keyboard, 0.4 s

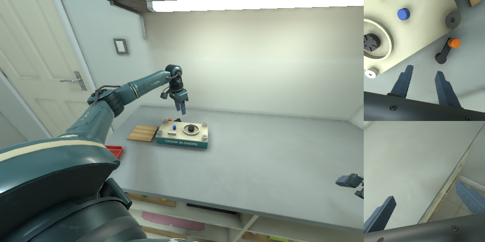R 421 286 114, 57 70 43, 59 1 -81, 110. L -4 327 595, 16 98 10, -56 1 83, 41. Base. Head 39 34. Camera 439, 0 56 83, 100 0 0

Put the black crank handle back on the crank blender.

L> a15 f34 w33 i3 e10 l6
